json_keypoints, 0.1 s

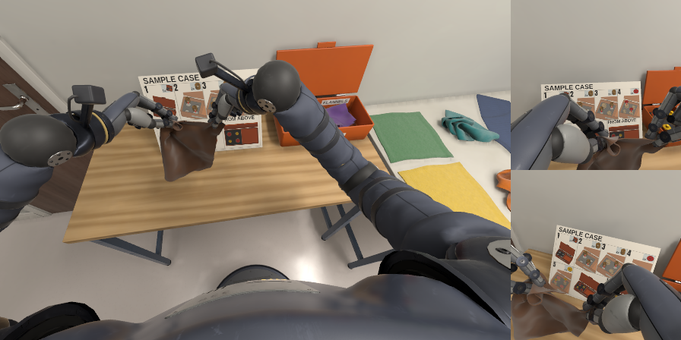R 484 37 1179, 1 53 -85, 100 0 0, 0, tips 14 41 125, 25 48 125, 6 51 126, -10 43 56, -22 42 50. L 483 141 1193, 21 -64 -74, -98 -14 -16, 0, tips 14 -42 124, 25 -52 126, 5 -54 125, -10 -43 56, -22 -42 51. Base. Head -8 58. Camera 118 -10 1527, 52 -7 -85, -14 -99 0
{"right": {"points": [483.6, -26.4, 1280.5, 474.3, 37.2, 1178.6, 494.3, 37.1, 1178.7], "thumb": [14.2, 40.9, 124.9], "index": [24.6, 47.5, 124.8], "middle": [6.1, 51.2, 125.7], "ring": [-10.1, 42.6, 55.8], "little": [-21.8, 41.8, 50.5]}, "left": {"points": [457.6, 217.1, 1282.0, 472.9, 139.4, 1191.3, 492.4, 142.1, 1194.5], "thumb": [14.4, -42.4, 124.2], "index": [24.9, -52.0, 126.0], "middle": [5.2, -54.2, 125.4], "ring": [-10.1, -43.2, 55.9], "little": [-21.9, -42.1, 51.1]}, "base": [0.0, 0.0, 0.000], "head": [-0.139, 1.013]}

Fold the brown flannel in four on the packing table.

{"right": {"points": [483.7, -27.5, 1282.2, 474.1, 36.4, 1180.5, 494.5, 36.3, 1180.6], "thumb": [21.1, 84.2, 98.7], "index": [16.2, 27.2, 114.0], "middle": [3.9, 28.9, 111.6], "ring": [-10.2, 42.6, 55.8], "little": [-21.3, 41.5, 51.1]}, "left": {"points": [458.1, 218.1, 1282.5, 473.4, 141.1, 1191.2, 493.0, 143.8, 1194.4], "thumb": [17.4, -56.9, 115.2], "index": [21.9, -48.5, 122.0], "middle": [5.7, -51.2, 120.4], "ring": [-10.1, -42.2, 58.9], "little": [-21.4, -41.1, 53.1]}}
